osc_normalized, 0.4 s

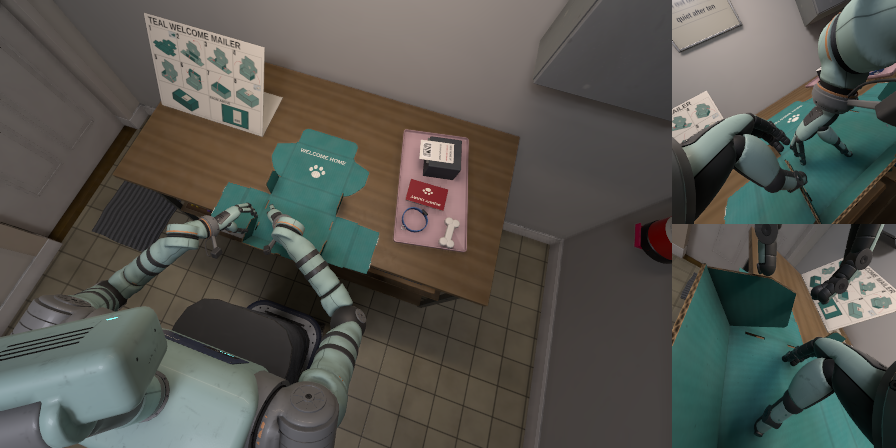R 454 50 812, 2 1 -100, 64 77 2, 81, tips 8 -8 104, 17 83 106, 2 88 104. L 408 108 905, 19 -38 -90, -96 14 -26, 41, tips 13 -13 104, 18 -66 105, 4 -66 105. Base. Camera 201 -231 1797, 31 10 -95, 33 -94 1

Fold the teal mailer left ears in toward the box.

[0.002, 0.001, -0.001, 0.000, 0.000, 0.000, -0.61, 0.000, 0.020, 0.006, -0.005, -0.021, 0.003, 0.000, -0.007, 0.002, 0.265, 0.053, 0.064, -0.376, 0.170, -0.094, -0.31, -0.001, 0.032, 0.001, 0.000, -0.034, 0.001, 0.000, -0.034, 0.001, 0.000, 0.000, 0.000]
